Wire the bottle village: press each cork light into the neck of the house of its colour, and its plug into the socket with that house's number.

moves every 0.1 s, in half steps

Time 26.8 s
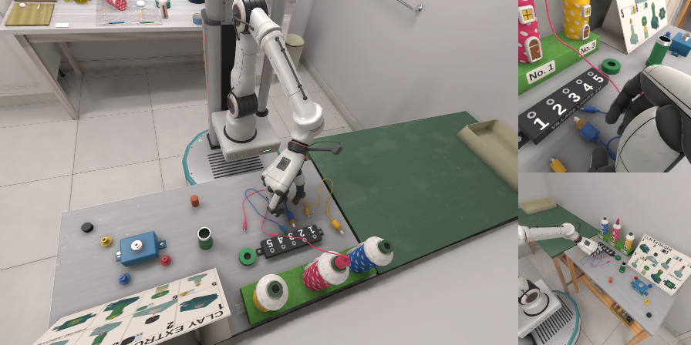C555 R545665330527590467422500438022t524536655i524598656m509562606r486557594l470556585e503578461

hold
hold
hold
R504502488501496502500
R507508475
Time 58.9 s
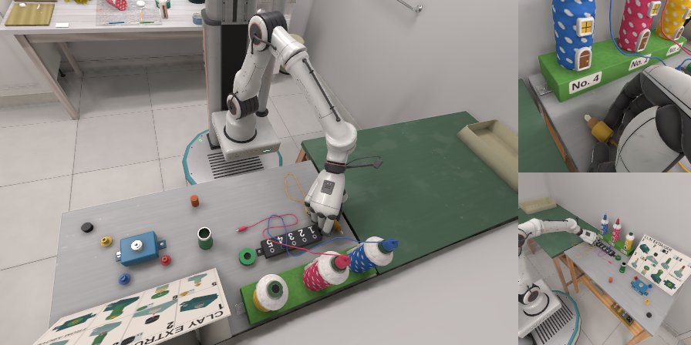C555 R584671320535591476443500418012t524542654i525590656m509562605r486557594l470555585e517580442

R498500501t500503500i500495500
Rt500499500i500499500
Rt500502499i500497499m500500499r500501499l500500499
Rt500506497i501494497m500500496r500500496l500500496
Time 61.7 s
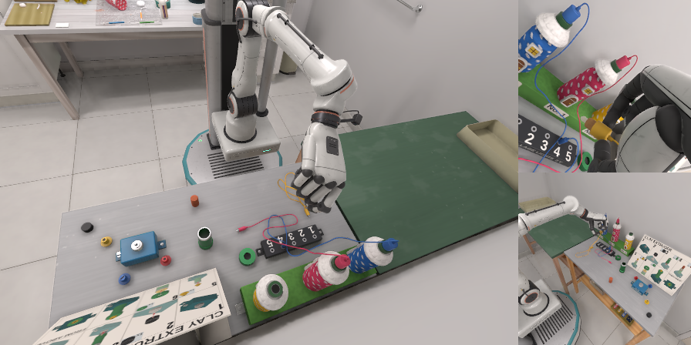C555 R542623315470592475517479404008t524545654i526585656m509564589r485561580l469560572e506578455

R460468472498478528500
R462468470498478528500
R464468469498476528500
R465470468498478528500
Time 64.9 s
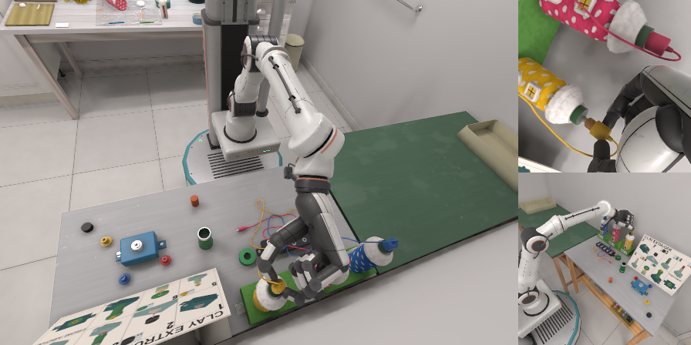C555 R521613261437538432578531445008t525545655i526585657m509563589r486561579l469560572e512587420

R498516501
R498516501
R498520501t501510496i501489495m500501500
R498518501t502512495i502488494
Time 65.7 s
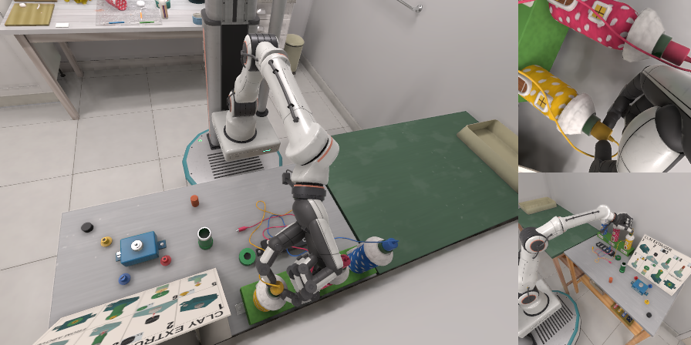C555 R521618261437538432578531445007t523546654i525585656m509564589r486561579l469560572e512587420

R497524502t504520492
hold
R497524500
hold
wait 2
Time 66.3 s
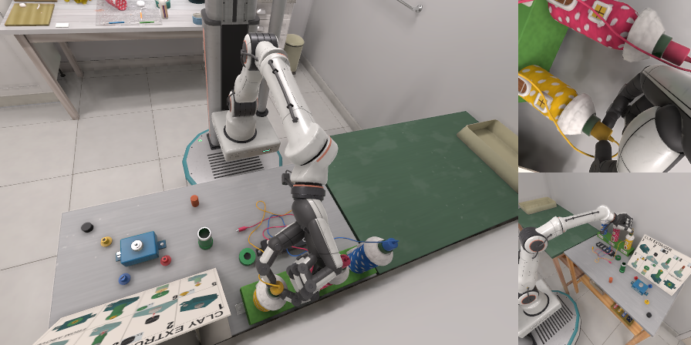C555 R521618261437537432578530445007t522546654i526585656m509564589r486561579l469560572e512587421

R497516500
R497508500
R496500501
R497494502
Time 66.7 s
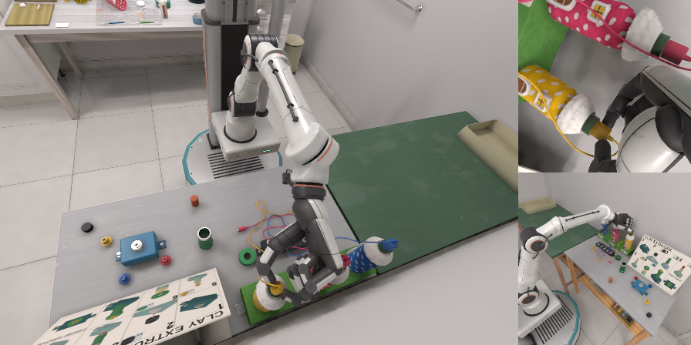C555 R521618261437538432578530445007t524546654i527585656m509564589r486561579l469560572e512587420

hold
hold
R498496501
Rt502514494i501487493m500499503r500499502l501499502
Rt501504498i500498498m500497510r500498505l501497507
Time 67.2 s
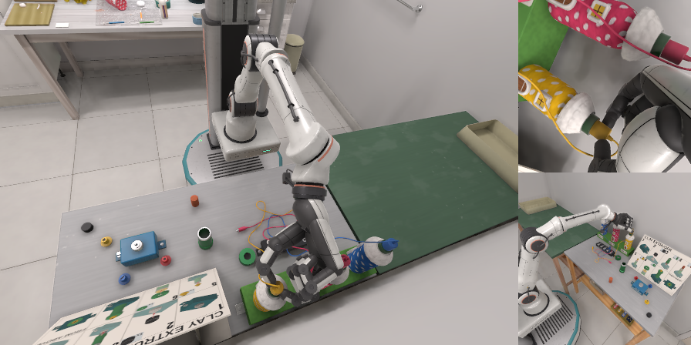C555 R521618261437538432578531445007t524546655i526585656m509564591r486560581l469559573e512587420

Rt500497500i498506500m500500511r500497511l502495509
Rt500496500i499506500m500498511r500498507l501498509
Rt500495500i498506500m500500508l501499505
Rt500497500i499502500r500500503
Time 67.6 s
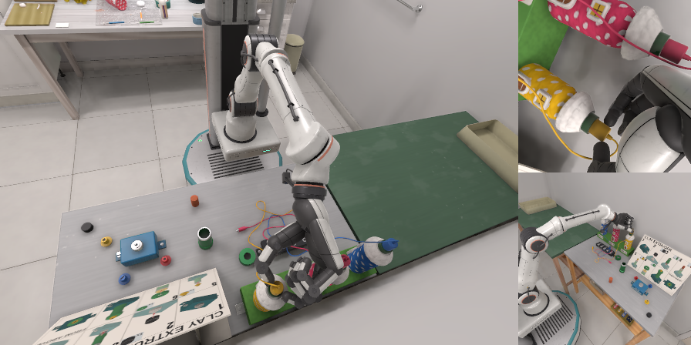C555 R521618261437538432578531445014t524542654i524592656m509561605r486558589l470555583e512587420

Rt500499500l500500502
Ri500499500r500500503
R500500503r500500503
hold
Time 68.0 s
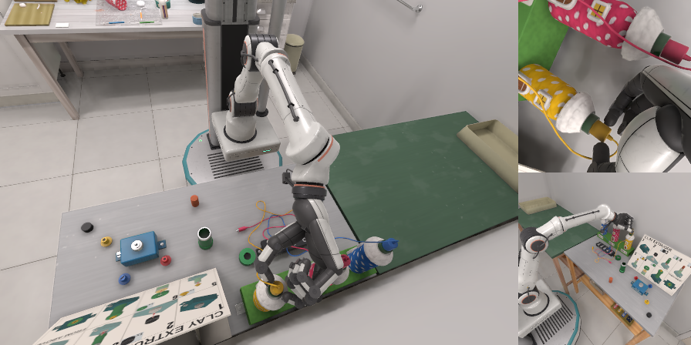C555 R521618261437538432578531445014t524541654i524592656m509562605r486557593l469555585e512587420

R500500503
R501500504
R504492517
R511482534
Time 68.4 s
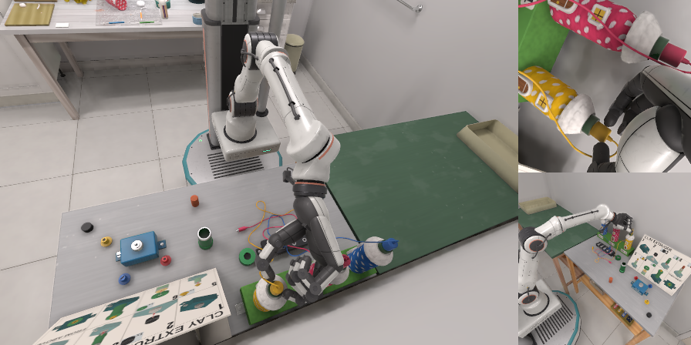C555 R521617263437538432577531445014t524541654i524592656m509562606r486557594l469555585e512587421

R520472559499502496500
R524472576502504489500
R524476576503510480500
R521488568505516472500
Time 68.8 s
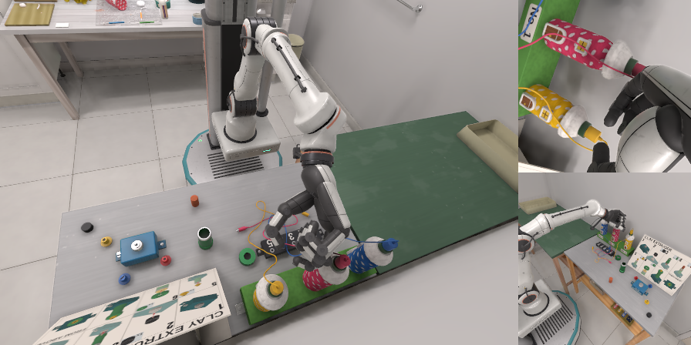C555 R527612278438545435578523442014t524541654i524592656m509562606r486557594l469555585e511582434

R520496564504518468500
R517498559505520465500
R516502555505520465500
R516506550504520468500
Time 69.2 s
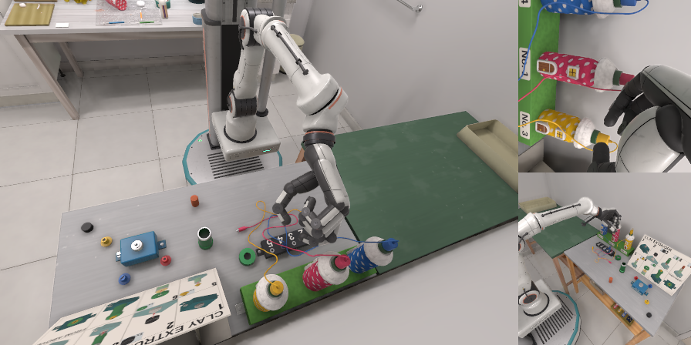C555 R531614291443561445572506431014t524541654i524592656m509562606r486557594l469555585e509579443

R514510548505520469500
R512512545507518468500
R511512544504518468500
R511514544504520468500
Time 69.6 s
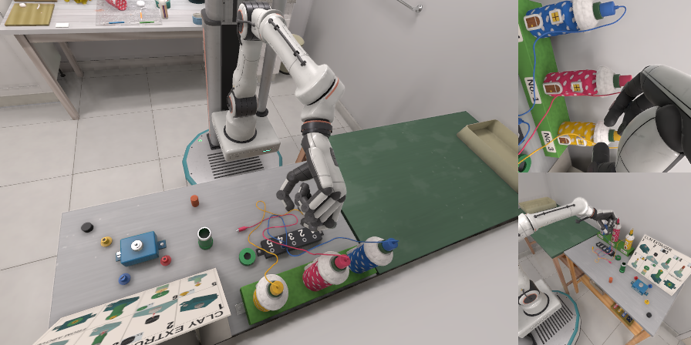C555 R534617301453575455562491422014t524541654i524592656m509562606r486557594l469555585e507578450

R513516542505520469500
R512518538505520469500
R511520536505520469500
R511522536505520469500
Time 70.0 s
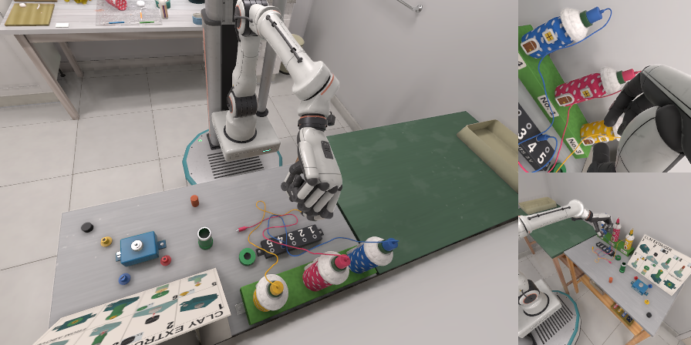C555 R537622309464586463548483414014t524541654i524592656m509562606r486557594l469555585e505578456

R510522535505522469500
R510524535505522469500
R510524535505520469500
R510526532505520469500
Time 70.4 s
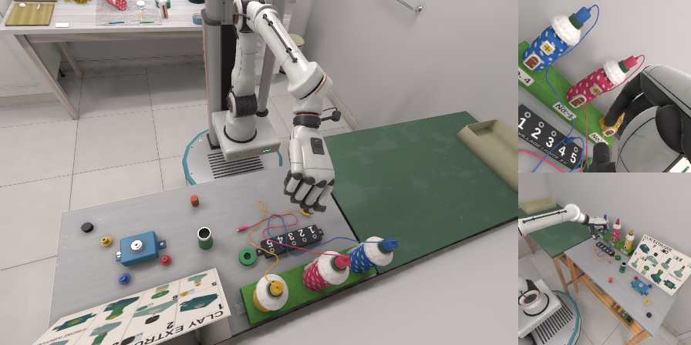C555 R541628317480593470529477407014t524541654i524592656m509562606r486557594l469555585e502578462

R509528530507522471500
R511530529507522471500
R511530529505522472500
R510532528505522472500
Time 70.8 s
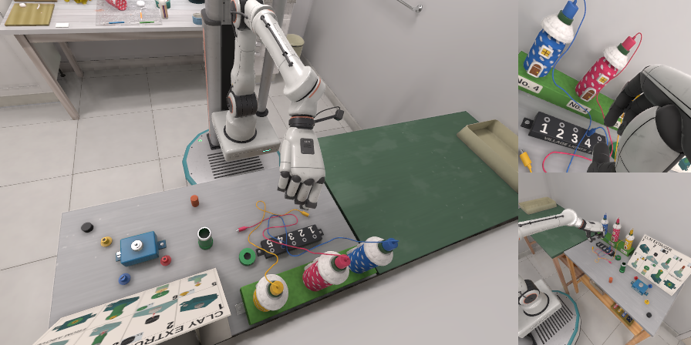C555 R544636325499597476504476403014t524541654i524592656m509562606r486557594l469555585e500578467

R510532525507522471500
R510534525507522471500
R510534525505522472500
R511538522507524471500
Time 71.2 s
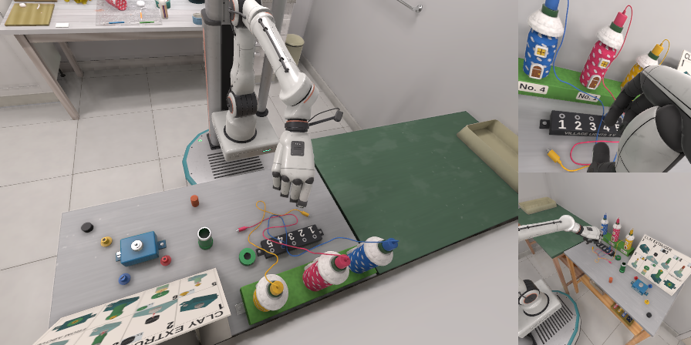C555 R548643330517596479483482403014t524541654i524592656m509562606r486557594l469555585e499578471

R511540519507524471500
R513542518506524474500
R511544516506524474500
R514548512506524474500
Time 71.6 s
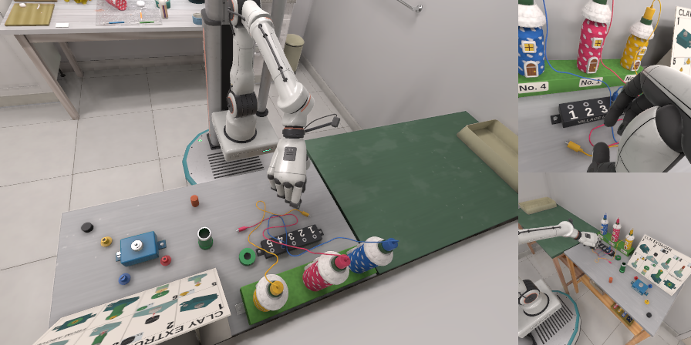C555 R551653334533592478462492408014t524541654i524592656m509562606r486557594l469555585e498579473

R515554507506522474500
R516558501507520478500
R513552494504512488500
R510540490
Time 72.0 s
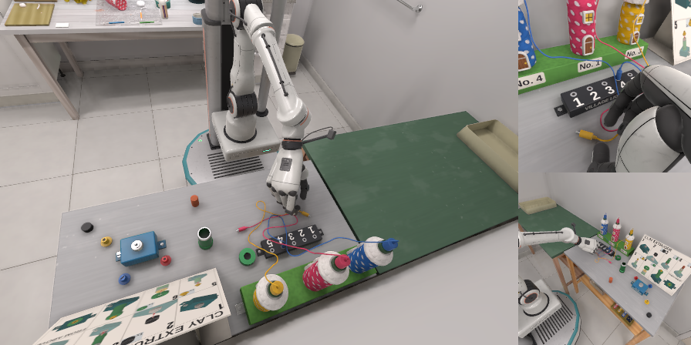C555 R555664333542588477451500413014t524541654i524592656m509562606r486557594l469555585e499578469

R505522494
hold
R498500501
hold
R500500500t500502500i500497500
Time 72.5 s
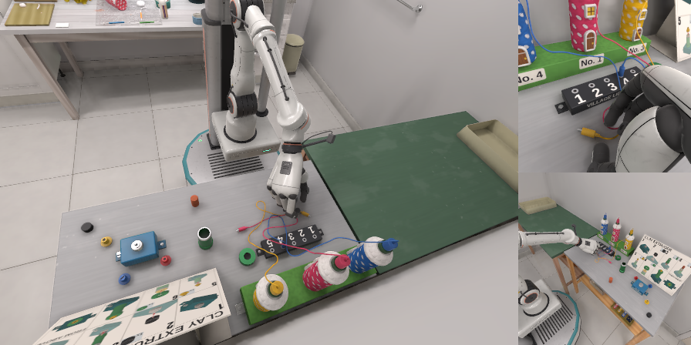C555 R556666332542588477452500413014t524541654i524592656m509562606r486557594l469555585e500578467

R509502489499498498500i500498499m500500499r500500499
R517508476499496498500t501508498i502492497m500500497r500500497l501500497
R517516476t500499500i500499500m499500500r500499500l501500500
R511522485500498500500t501505498i501494498m500500499r500500499l501500499
